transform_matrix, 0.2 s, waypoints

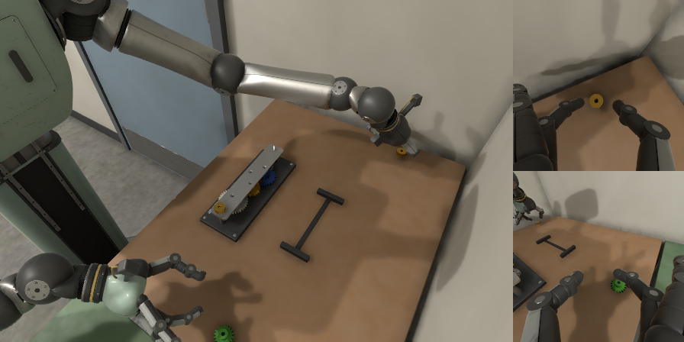R 547 -26 957, 75 54 -39, 58 -81 0, 44, tips 0 -32 145, 23 102 129, 0 30 147, -23 102 129. L 733 590 896, 30 53 -79, 87 -49 0, 42, tips 0 31 145, 23 -101 131, 0 -29 146, -23 -103 129. Base. Camera 783 -139 1527, -39 53 -75, 83 55 -5
right matrix: 0.315 0.581 0.751 0.547 0.223 -0.814 0.536 -0.026 0.923 -0.002 -0.386 0.957; gripper: 0.044; thumb: 0.000 -0.032 0.145; index: 0.023 0.102 0.129; middle: 0.000 0.030 0.147; ring: -0.023 0.102 0.129
left matrix: 0.393 0.870 0.299 0.733 0.688 -0.494 0.531 0.590 0.610 -0.003 -0.793 0.896; gripper: 0.042; thumb: 0.000 0.031 0.145; index: 0.023 -0.101 0.131; middle: 0.000 -0.029 0.146; ring: -0.023 -0.103 0.129
base: 0.000 0.000 0.000

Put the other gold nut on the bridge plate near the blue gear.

right matrix: 0.315 0.581 0.750 0.547 0.222 -0.814 0.537 -0.026 0.923 -0.002 -0.386 0.957; gripper: 0.045
left matrix: 0.394 0.868 0.302 0.734 0.685 -0.496 0.533 0.590 0.613 -0.003 -0.790 0.897; gripper: 0.043; index: 0.023 -0.103 0.130; ring: -0.023 -0.102 0.130
